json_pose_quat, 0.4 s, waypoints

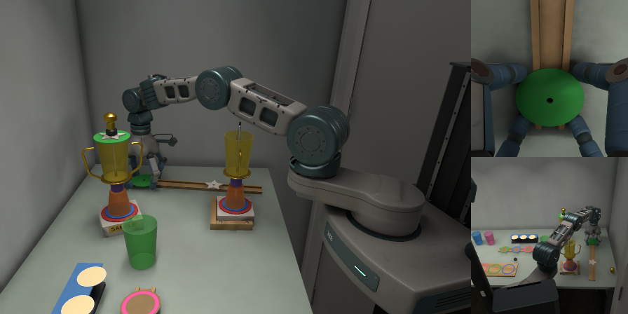R 542 -510 18, 0 0 -100, 90 44 0, 80, tips 0 -49 158, 49 0 158, 0 50 158, -49 0 158. Base. Camera 578 499 553, -29 -86 -41, -95 30 5
{"arm": {"position": [0.542, -0.510, 0.018], "rotation": [0.001, 0.530, 0.848, -0.001], "gripper": 0.080, "thumb": [0.000, -0.049, 0.158], "index": [0.049, 0.000, 0.158], "middle": [0.000, 0.050, 0.158], "ring": [-0.049, 0.000, 0.158]}, "base": [0.000, 0.000, 0.000]}

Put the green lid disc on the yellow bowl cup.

{"arm": {"position": [0.542, -0.510, 0.021], "rotation": [0.002, 0.529, 0.848, -0.002], "gripper": 0.061, "thumb": [0.000, -0.036, 0.155], "index": [0.030, 0.000, 0.153], "middle": [0.000, 0.030, 0.153], "ring": [-0.031, 0.000, 0.153]}}
